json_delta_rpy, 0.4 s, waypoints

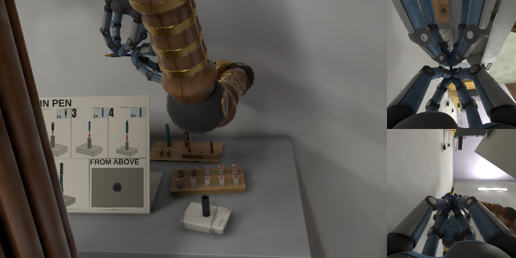R 657 -12 334, -3 97 23, -69 -18 70, 0, tips 0 -10 178, 10 0 179, 0 10 179, -10 0 179. L 655 36 354, -3 36 -93, -73 -64 -23, 5, tips 0 12 175, 11 -4 174, -2 -13 175, -11 0 174. Base. Camera -423 -435 674, 86 23 -45, 22 -97 -7

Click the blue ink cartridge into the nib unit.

{"right": {"position": {"x": -0.2, "y": 0.1, "z": -0.8}, "rotation": {"roll": 2.9, "pitch": 0.1, "yaw": 0.0}, "thumb": {"thumb_x": 0.0, "thumb_y": 20.0, "thumb_z": -13.5}, "index": {"index_x": -30.3, "index_y": 0.0, "index_z": -22.3}, "middle": {"middle_x": 0.1, "middle_y": -30.4, "middle_z": -22.6}, "ring": {"ring_x": 32.9, "ring_y": 0.8, "ring_z": -25.0}}, "left": {"position": {"x": -0.9, "y": 2.0, "z": 9.5}, "rotation": {"roll": -5.8, "pitch": 0.1, "yaw": 0.2}, "grip": 0.00, "thumb": {"thumb_x": 0.0, "thumb_y": -3.9, "thumb_z": -1.5}, "index": {"index_x": -5.6, "index_y": 4.1, "index_z": -3.5}, "middle": {"middle_x": 1.8, "middle_y": 7.6, "middle_z": -4.2}, "ring": {"ring_x": 6.9, "ring_y": -0.2, "ring_z": -4.0}}}
